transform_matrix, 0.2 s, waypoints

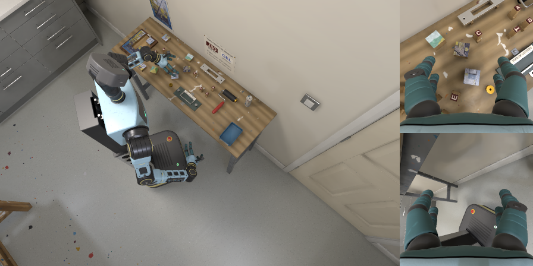R 300 -174 692, 33 78 -54, 36 -63 -69, 112, tips 19 -66 131, 19 66 131, -19 66 131, -19 -66 131. L 358 353 930, 62 -9 -78, -13 -99 0, 110, tips 19 63 131, 19 -63 131, -19 -63 131, -19 63 131. Base. Camera 277 -616 2324, 6 32 -95, 94 -33 -5
right matrix: 0.872 0.359 0.333 0.300 -0.036 -0.631 0.775 -0.174 0.489 -0.688 -0.537 0.692; gripper: 0.112; thumb: 0.019 -0.066 0.131; index: 0.019 0.066 0.131; middle: -0.019 0.066 0.131; ring: -0.019 -0.066 0.131
left matrix: 0.771 -0.135 0.623 0.358 -0.104 -0.991 -0.085 0.353 0.628 0.001 -0.778 0.930; gripper: 0.110; thumb: 0.019 0.063 0.131; index: 0.019 -0.063 0.131; middle: -0.019 -0.063 0.131; ring: -0.019 0.063 0.131
base: 0.000 0.000 0.000

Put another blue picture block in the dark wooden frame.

right matrix: 0.872 0.359 0.333 0.300 -0.036 -0.630 0.775 -0.174 0.488 -0.688 -0.537 0.692
left matrix: 0.751 -0.262 0.607 0.357 -0.203 -0.965 -0.166 0.333 0.629 0.001 -0.778 0.912; gripper: 0.109; thumb: 0.019 0.062 0.131; middle: -0.019 -0.064 0.131
